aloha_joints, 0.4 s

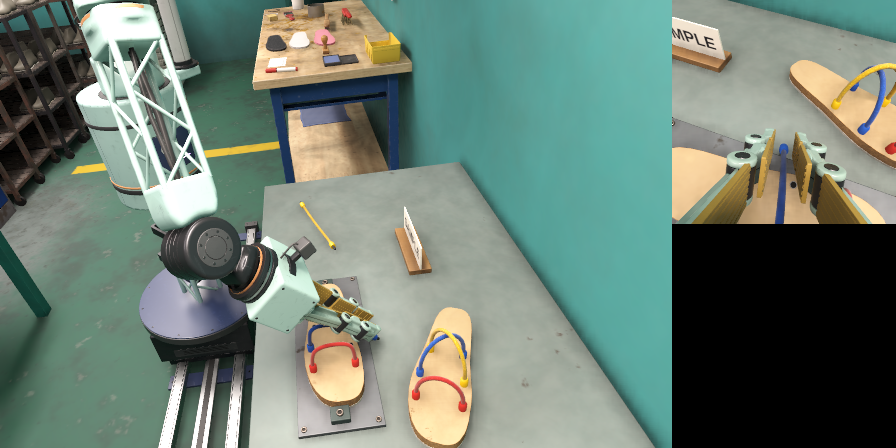R joints 26 66 85 66 46 43, 948 -195 838, 37 56 -74, 83 -56 -1, 24. Torso joints 227. Base. Camera 1294 -630 1465, -54 61 -59, 79 61 -9
[0.451, 1.153, 1.477, 1.160, 0.807, 0.755, 0.14, 0.227, 0.000, 0.000, 0.000]

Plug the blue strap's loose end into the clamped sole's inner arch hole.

[0.452, 1.169, 1.482, 1.204, 0.800, 0.712, 0.14, 0.227, 0.000, 0.000, 0.000]
